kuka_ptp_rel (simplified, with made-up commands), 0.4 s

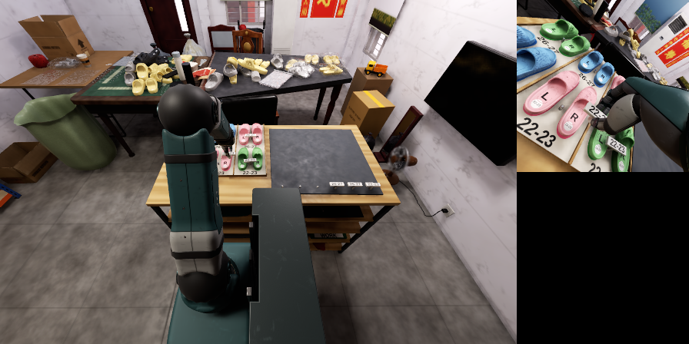R joints 89 29 111 2 0, 91 -569 103, 0 -1 -100, 2 -100 1, 15, tips 15 31 124, 21 61 125, 5 61 125. Torso joints 599. Base. Head -90 50. Camera -58 96 746, 0 -64 -77, -100 0 0

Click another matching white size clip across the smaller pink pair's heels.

PTP_REL {A1 -0.07, A2 0.01, A3 0.00, A4 0.00, A5 0.03}
GRIP(0.0)
SET_base({forward 53.2, left 0.0, turn_left -0.07})
